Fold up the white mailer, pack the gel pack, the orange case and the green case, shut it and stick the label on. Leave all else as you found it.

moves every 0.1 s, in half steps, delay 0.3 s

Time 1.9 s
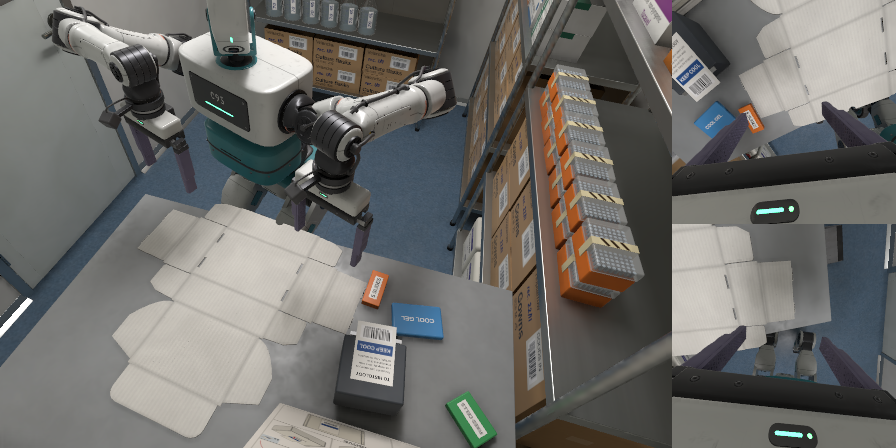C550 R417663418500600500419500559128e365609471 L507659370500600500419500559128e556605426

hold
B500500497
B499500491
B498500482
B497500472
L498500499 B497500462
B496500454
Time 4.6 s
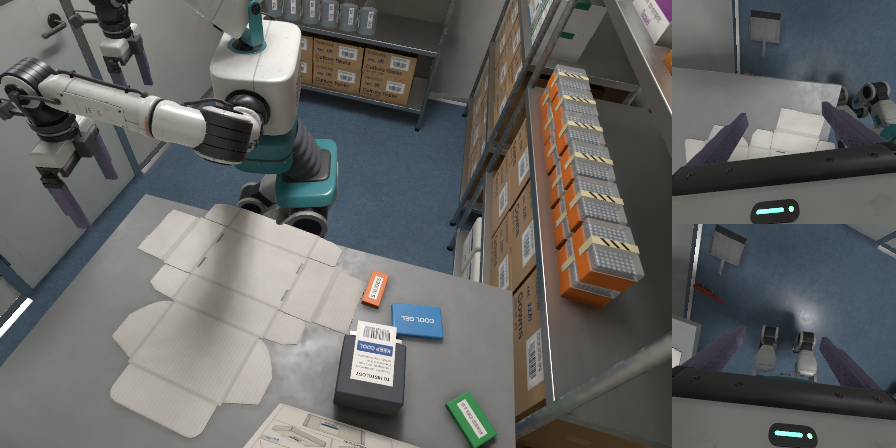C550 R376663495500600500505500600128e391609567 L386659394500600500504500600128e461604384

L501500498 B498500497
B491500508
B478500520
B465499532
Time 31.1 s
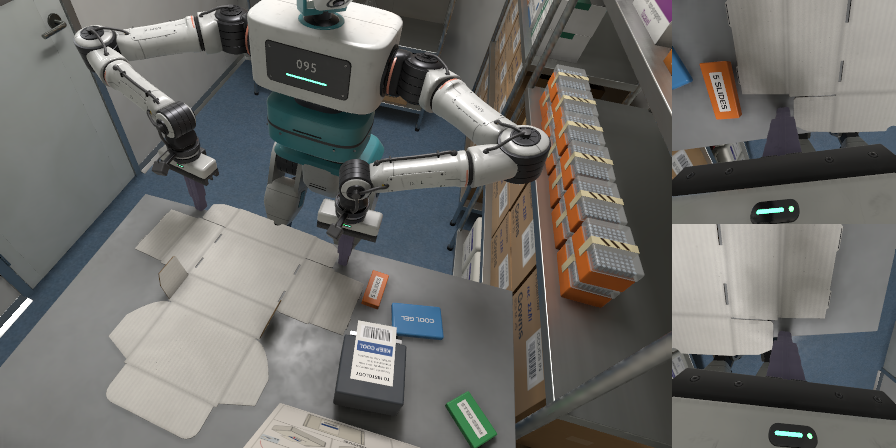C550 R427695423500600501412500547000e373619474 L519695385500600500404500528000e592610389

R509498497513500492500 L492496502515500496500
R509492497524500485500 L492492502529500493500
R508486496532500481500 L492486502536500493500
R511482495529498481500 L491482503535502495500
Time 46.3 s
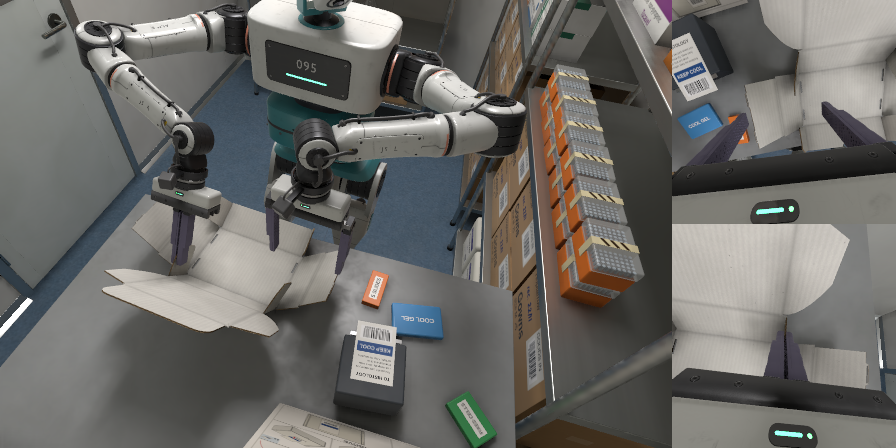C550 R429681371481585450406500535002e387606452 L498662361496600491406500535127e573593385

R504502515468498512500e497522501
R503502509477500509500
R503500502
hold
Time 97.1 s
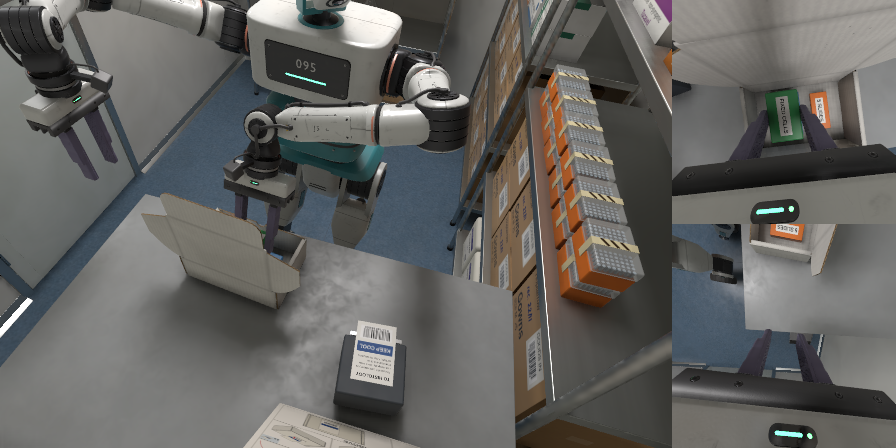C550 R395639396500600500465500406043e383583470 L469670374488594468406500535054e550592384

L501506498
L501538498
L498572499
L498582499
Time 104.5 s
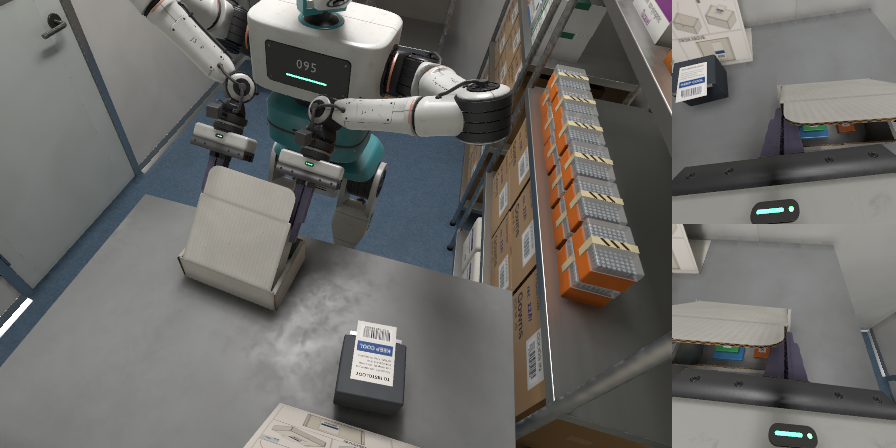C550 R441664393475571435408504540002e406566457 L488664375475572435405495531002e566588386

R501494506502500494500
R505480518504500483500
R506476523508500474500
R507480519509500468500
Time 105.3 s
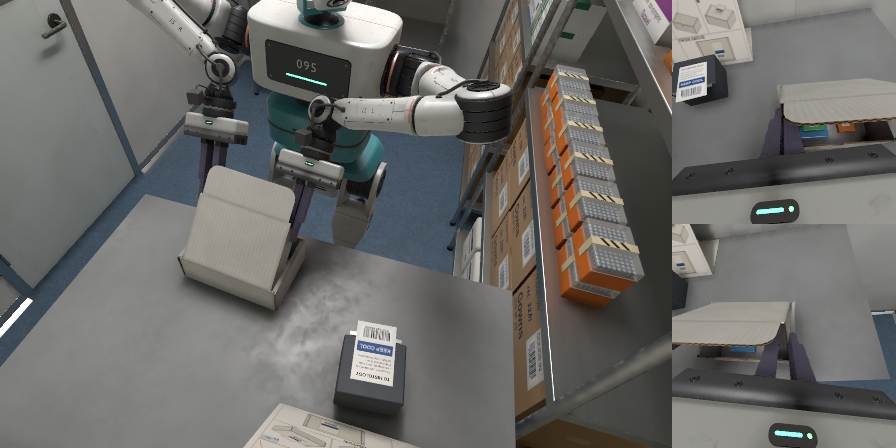C550 R443659398491579439411521541016e395566469 L488664376475572435405495531002e566588386

R484498509507500464500e447566565
R483498508509500465500e456570559
R483500508510500463500e464570553
R482500505509498465500
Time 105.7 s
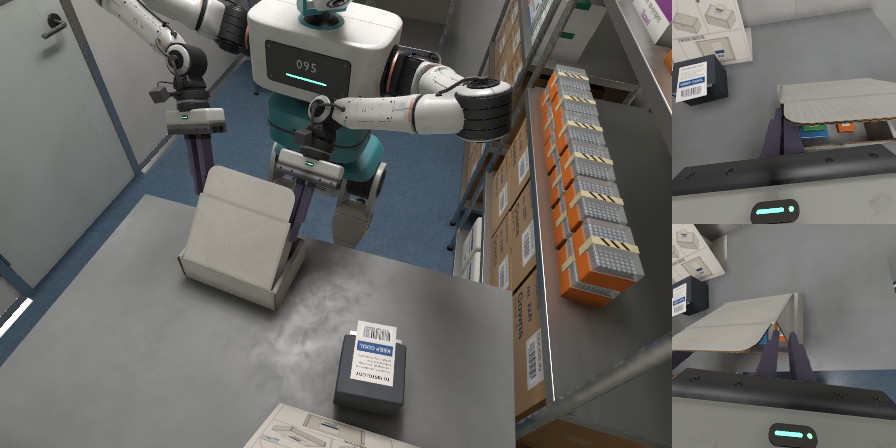C550 R441658400511582443418540542016e379580484 L488664376475572435405495531002e566587386

R482500505509498465500
R483500508509500465500
R483498508509500465503
R486496507509500465500
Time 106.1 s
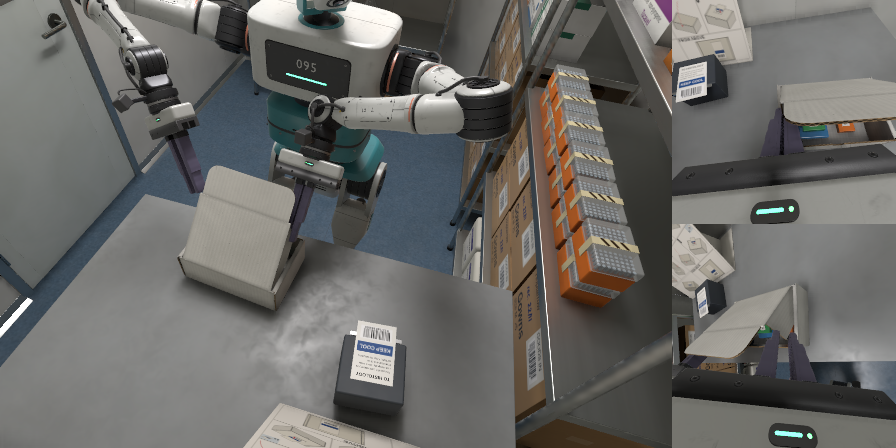C550 R437658402536579450433559545016e371594496 L488664376475572435405495531002e566587386

R491492506509498465506
R498488503507498464500
R502484501507500464509
R506484502509500465500
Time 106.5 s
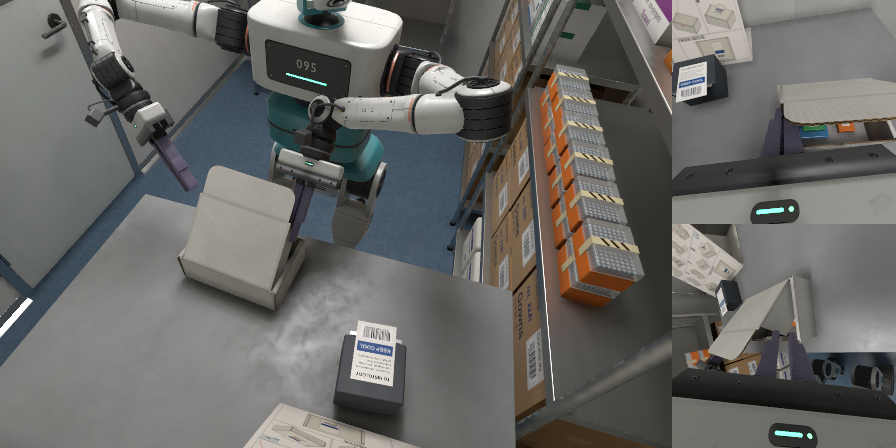C550 R433657403556570455451572550016e369603503 L488664376475572435405495531002e566587386

R508484498509500465503
R508484498510498463500
R510482499508498462503
R510484499507500464500
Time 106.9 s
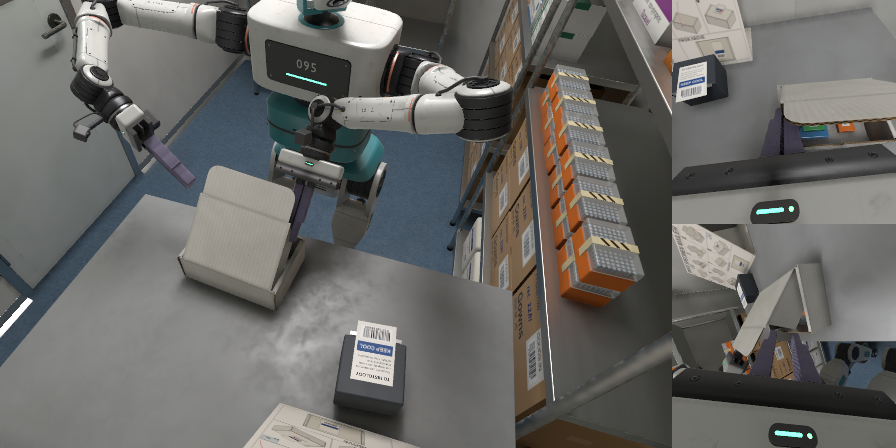C550 R434654404571557458469578553025e368608504 L488664376475572435405495531002e566587386

R510484499508500467503e497532493
R508486498508500470500e499548494 Le500502500
R507486500508500470503e502558497
R507486500508500470500e504564501
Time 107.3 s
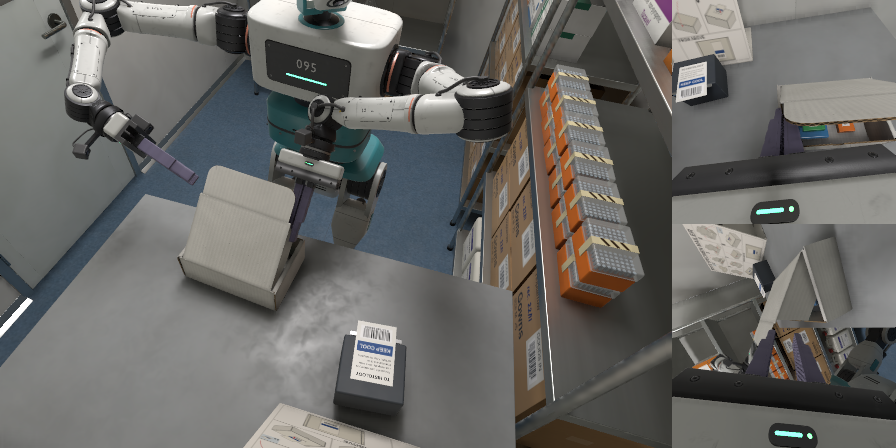C550 R436650403585536462493580559034e368612502 L488664376475572435405495531002e566587386

R507488500507500468503e508572498
R508486498507498468500e513576499
R507484497508500467500e517576499
R503488499505500474500e515556503
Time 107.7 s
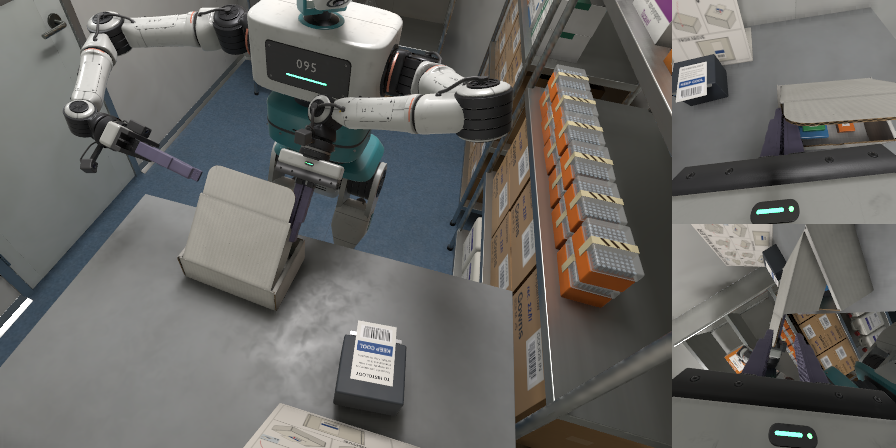C550 R437647403592518464511576564040e368623502 L488664376475572435405495531002e566587386

R500496500
R500498500499500497500
hold
R501500498500500500490
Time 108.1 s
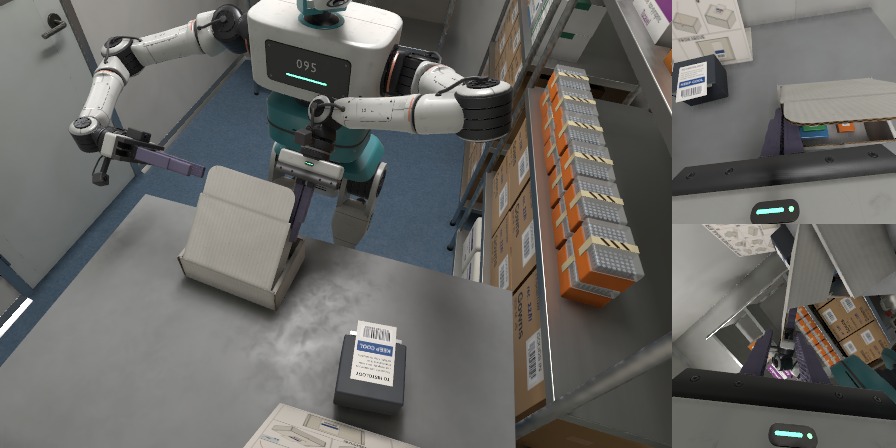C550 R438644403594500465525570567040e371638502 L488664376475572435405496531002e566587386

R524502490499500502500
R556506477496500502486e514538476
R557506476494500501500e518546473
R532504485497500501460e513530484 L500502500502498501514
R512500493
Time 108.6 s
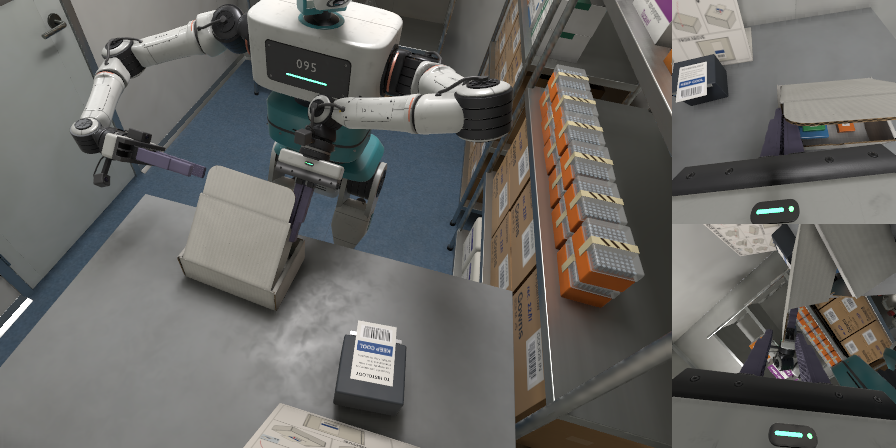C550 R439644403593500465525570567040e371639501 L488664376475572435405496531002e566587386

R504500498 L501502498500500500500
hold
L500498500
L505480518
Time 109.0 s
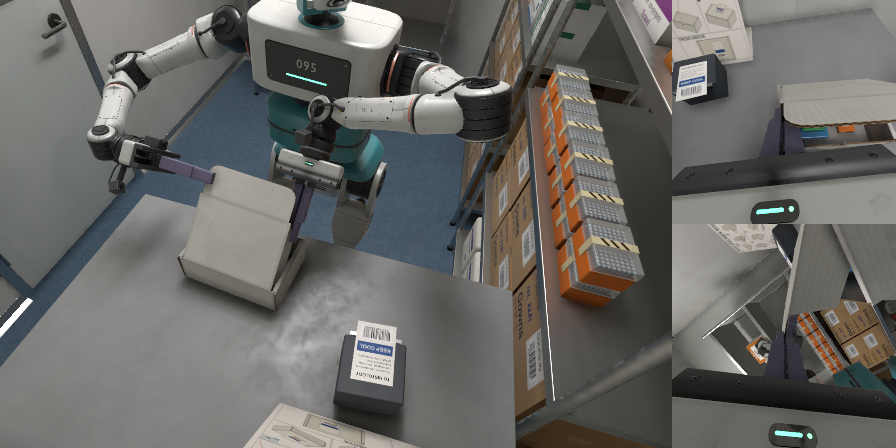C550 R448645399594500465524572565002e374646497 L488664376475572435405495530003e565587386

L515454542
L530456534508500496500
L539480507519500493500
L542496487526500491500
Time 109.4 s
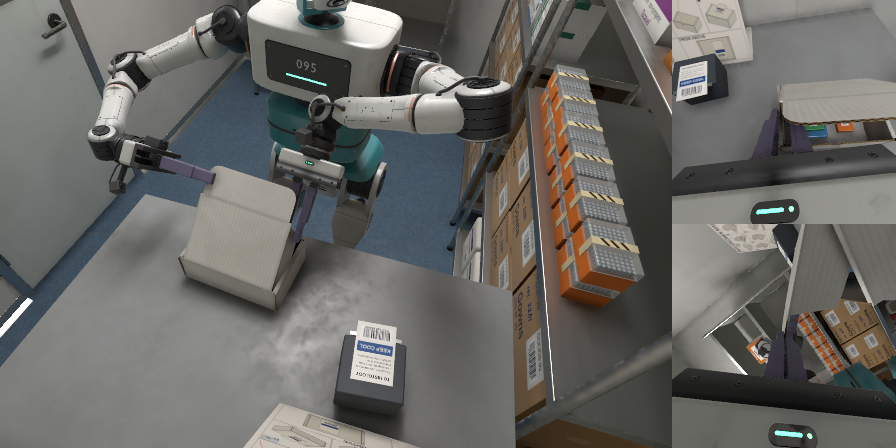C550 R449645399594500465525572565002e374646497 L488662377475572435405495531016e566586387

L543498483527500489500
R502506504486500507500e506514506 L531478487522514488500
R505514511464500514500e514534512 L517454489516534487500
R506520513452500518500e522546514 L508440491514544486500
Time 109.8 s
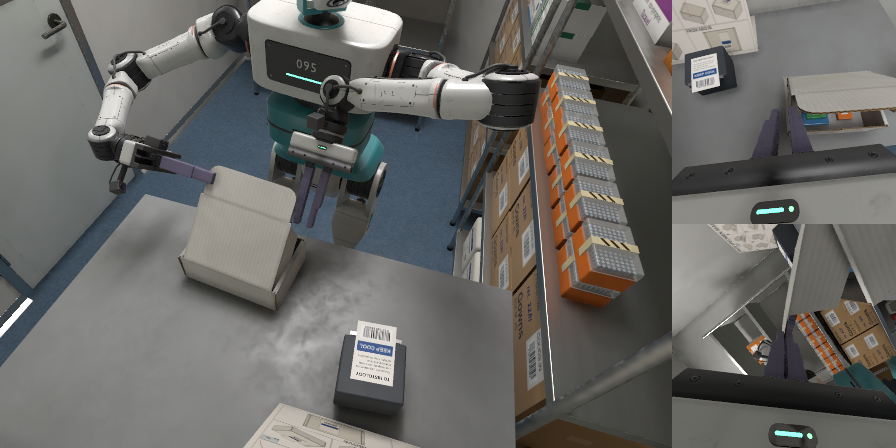C550 R449645399594500465525572565002e374646497 L496657380479580444405496530016e577584390

R506522513449500519500e527552513 L507438490513548484506
R505522511449500519500e527546511 L502438489512550486500
R503522509449500519500 L497438491512550486527
R503524507448500520500 L478454493513548484500
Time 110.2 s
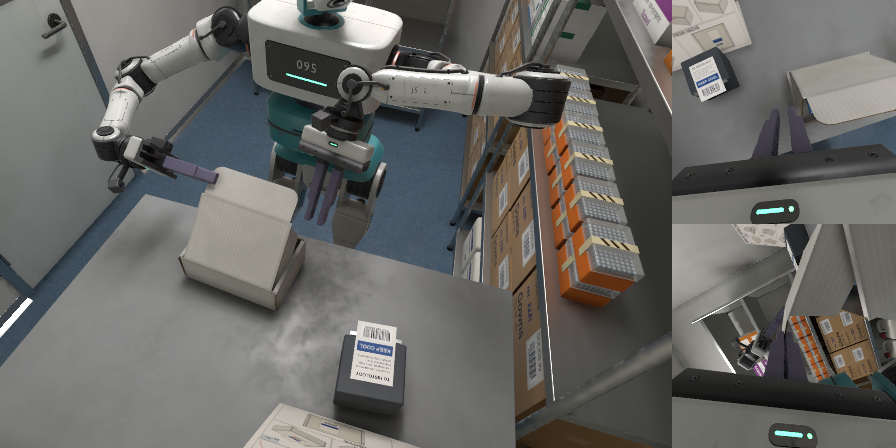C550 R449647401594500465518586548002e377652499 L501648378477589460413499549016e590585395

R501524506448500520500 L456478497513548484534e442484478
R501524503449500519500 L442500500512550486500e428490474
R502522501449500519500 L440516503512550486522e422500472
R500524500448500520500 L440524503512548486500
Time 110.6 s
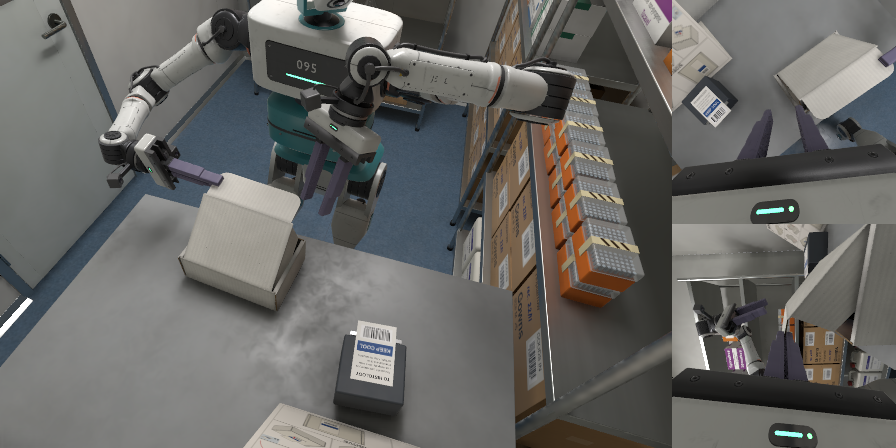C550 R450652403594500465505599512002e382660501 L499636376475594478436501577043e590584395

R500524500451502520500 L440524503512548486521
R499522497451502520500 L440524503513548487500
R499520494449500519500 L440524503513548487522
R497518493449500519500 L440524503512548486500
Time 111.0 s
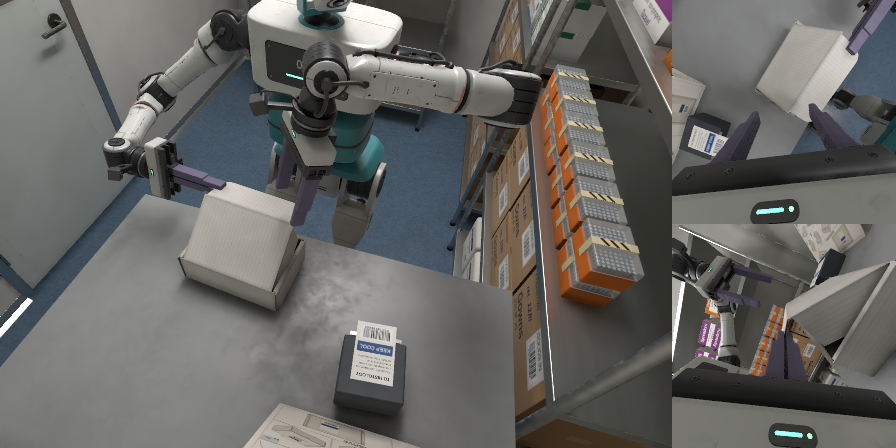C550 R450657403594500465493597479002e386666502 L488637376480598494464498593085e573583389

R497514491452500518500 L440524503511548488503
R497512491454500518500e514510490 L440524503511548488500e386518515
R496510488456502516500e511508491 L441524502511546488500e378520527
R497506493468502512500e509508494 L461542508508532491500e420528519
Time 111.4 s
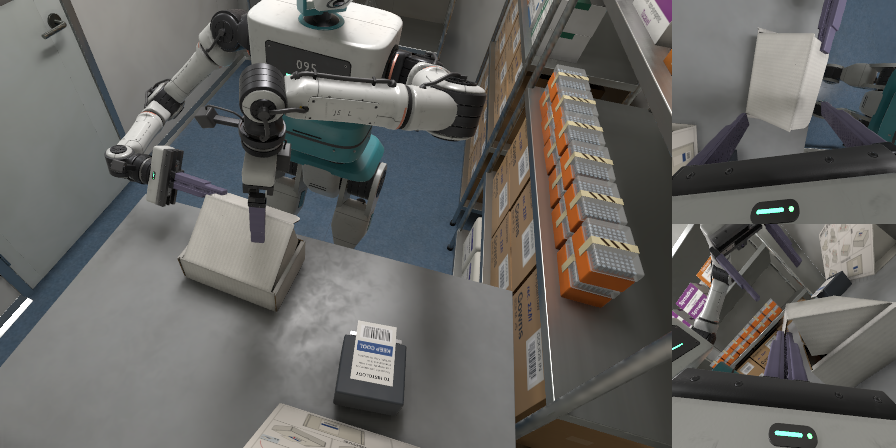C550 R450662403594500465478578441002e391671501 L473643377493599512504489599126e550588386

R498502496 L487568513502514497496e482532498
R501500498496500502500 L506582513e517532482
L509584516499498502483
L506564513
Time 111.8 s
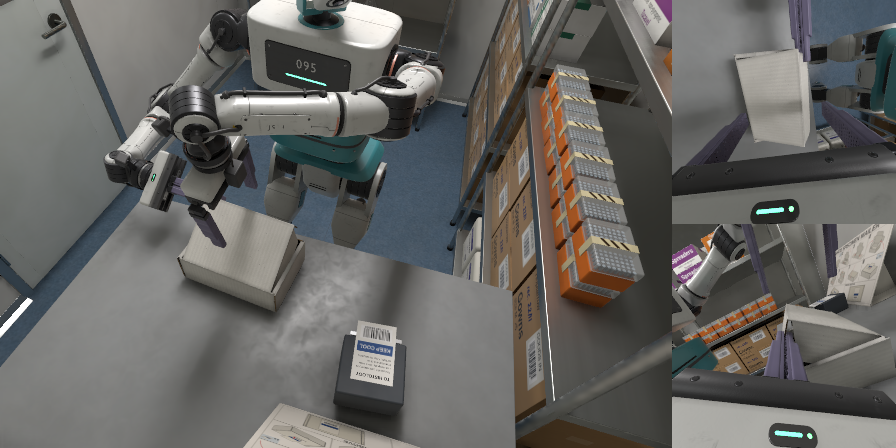C550 R449664401594500465471555422002e393673498 L462649379508598521534478592128e527593390

L503538507
L502516501
hold
hold
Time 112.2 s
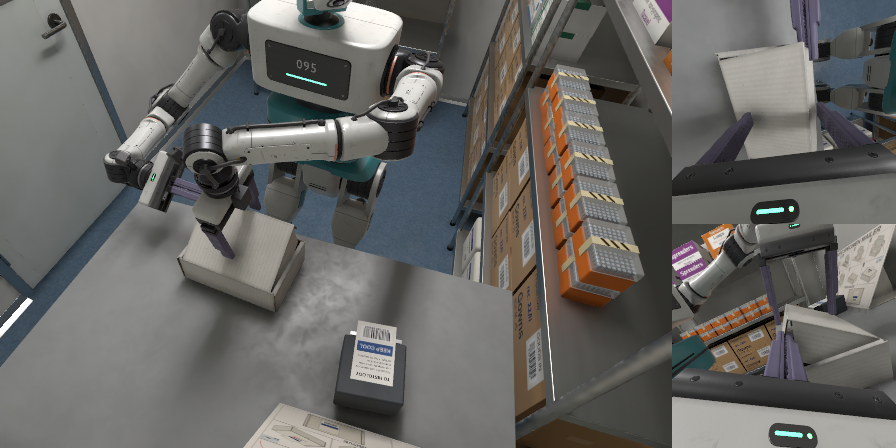C550 R449664400594500465470553421002e393673498 L463666382508598520534478591111e531600387

R500498500500500500510
R500498500500500500508
hold
R500498500497500501500
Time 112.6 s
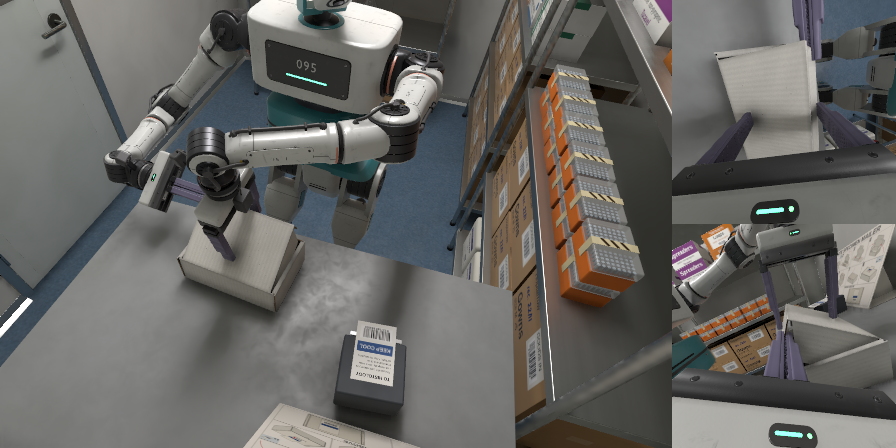C550 R449664400594500465470554421002e393673498 L463668382507598519534480592110e532601386

R498502499
R476498508
R444494518 L502506501501500498481
R433482525
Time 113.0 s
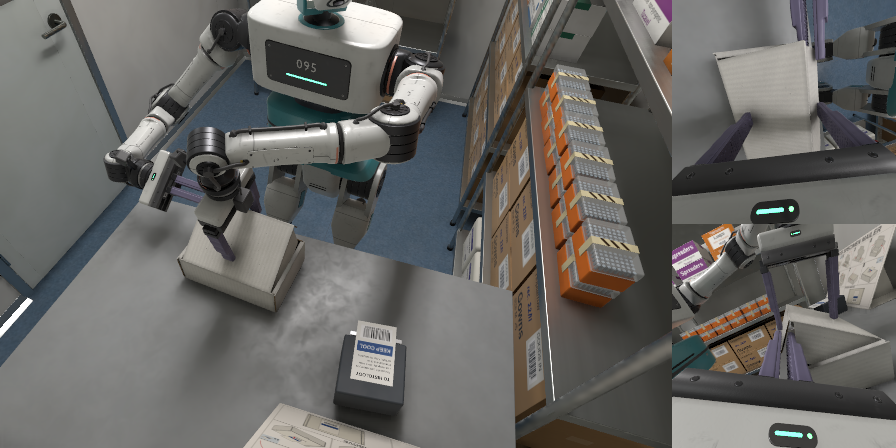C550 R449664401594500465470553421010e393673498 L463668382507598519534480592112e532601386

R439466522
R462470513
R487486506
hold
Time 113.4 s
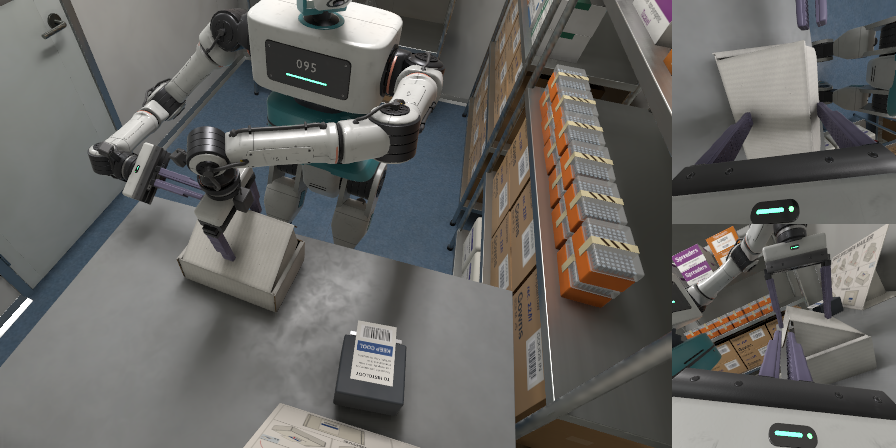C550 R440662404593500464470553421010e390671501 L463668382507598519534480592112e532601386

R500500500
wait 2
R494494501501496513500 L502512504492500502500
R488486504501492527503 L504522508481500507500
R484482506502490533500 L504526508474500509500
